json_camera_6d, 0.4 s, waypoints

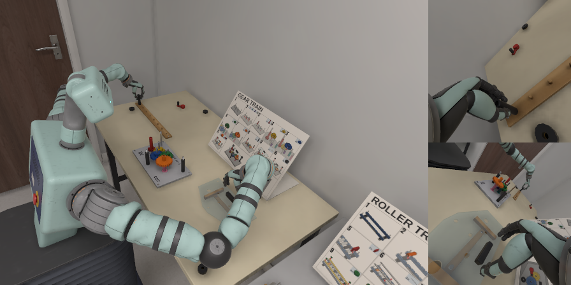R 68 177 1024, -6 81 58, -56 -51 65, 64, tips 13 1 105, 18 78 105, 3 78 105. L -435 -261 1586, -7 81 59, -76 34 -55, 10, tips 13 -27 105, 20 -50 106, 5 -50 106. Base. Camera 807, 7 -81 -59
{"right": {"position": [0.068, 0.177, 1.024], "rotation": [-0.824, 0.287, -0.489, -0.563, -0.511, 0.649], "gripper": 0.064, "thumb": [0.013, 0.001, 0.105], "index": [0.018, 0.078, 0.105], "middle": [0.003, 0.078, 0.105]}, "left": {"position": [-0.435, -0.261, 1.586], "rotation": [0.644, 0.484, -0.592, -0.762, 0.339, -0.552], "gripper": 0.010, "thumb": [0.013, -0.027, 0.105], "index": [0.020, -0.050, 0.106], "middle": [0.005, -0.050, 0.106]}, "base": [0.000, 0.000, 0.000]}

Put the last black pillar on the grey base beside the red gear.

{"right": {"position": [0.069, 0.178, 1.024], "rotation": [-0.824, 0.286, -0.489, -0.563, -0.512, 0.649], "gripper": 0.063, "thumb": [0.013, 0.001, 0.104], "index": [0.018, 0.078, 0.105], "middle": [0.003, 0.078, 0.105]}, "left": {"position": [-0.435, -0.264, 1.584], "rotation": [0.651, 0.480, -0.588, -0.756, 0.337, -0.561], "gripper": 0.000, "thumb": [0.014, -0.037, 0.101], "index": [0.020, -0.047, 0.104], "middle": [0.005, -0.047, 0.104]}, "base": [0.000, 0.000, 0.000]}
